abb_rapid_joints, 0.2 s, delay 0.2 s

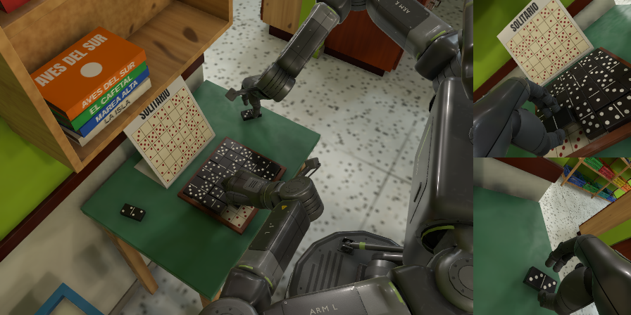R joints 110 40 -120 111 58 -87 129, 511 -243 34, 0 0 -100, 62 -79 0, 36, tips 15 21 124, 23 72 126, 6 72 125, -10 40 66, -21 39 59. L joints 92 34 -108 132 18 -80 97, 445 45 46, 25 -6 -97, -94 23 -26, 23, tips 15 -26 124, 24 -65 125, 6 -65 125, -10 -44 56, -22 -42 50. Torso joints 185. Base. Camera 301 473 877, 19 -53 -83, -94 -34 0
T_ROB_R: MoveAbsJ [109.8,39.6,-120.1,110.8,58.5,-87.4,128.6], vmax, fine, tool0;
T_ROB_R: g_MoveTo 36.4;
T_ROB_R: Set_thumb [14.6,20.8,124.2];
T_ROB_R: Set_index [23.5,72.3,125.5];
T_ROB_R: Set_middle [6.2,72.2,124.9];
T_ROB_R: Set_ring [-9.7,40.3,66.2];
T_ROB_R: Set_little [-21.1,39.0,59.3];
T_ROB_L: MoveAbsJ [92.4,33.7,-107.5,131.5,18.4,-80.1,97.4], vmax, fine, tool0;
T_ROB_L: g_MoveTo 23.2;
T_ROB_L: Set_thumb [14.9,-26.5,124.0];
T_ROB_L: Set_index [23.6,-64.7,125.4];
T_ROB_L: Set_middle [6.2,-64.7,125.5];
T_ROB_L: Set_ring [-10.1,-43.5,55.6];
T_ROB_L: Set_little [-22.0,-42.1,50.4];
Set_torso [185.2];
Set_base [0.0,0.0,0.0];

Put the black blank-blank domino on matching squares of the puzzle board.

T_ROB_R: MoveAbsJ [109.3,38.9,-121.9,110.2,57.5,-85.5,129.8], vmax, fine, tool0;
T_ROB_R: Set_thumb [14.7,20.3,124.3];
T_ROB_R: Set_index [23.4,72.4,125.5];
T_ROB_R: Set_middle [6.2,72.3,124.8];
T_ROB_R: Set_ring [-9.8,40.4,66.2];
T_ROB_R: Set_little [-20.8,39.0,59.3];
T_ROB_L: MoveAbsJ [90.9,33.0,-108.1,130.5,16.5,-80.1,97.9], vmax, fine, tool0;
T_ROB_L: g_MoveTo 8.7;
T_ROB_L: Set_thumb [16.0,-40.2,120.4];
T_ROB_L: Set_index [22.6,-57.0,123.4];
T_ROB_L: Set_middle [5.9,-57.8,123.1];
T_ROB_L: Set_ring [-10.2,-43.7,55.4];
T_ROB_L: Set_little [-21.2,-41.2,51.1];
Set_torso [183.7];
Set_base [0.1,0.1,0.0];
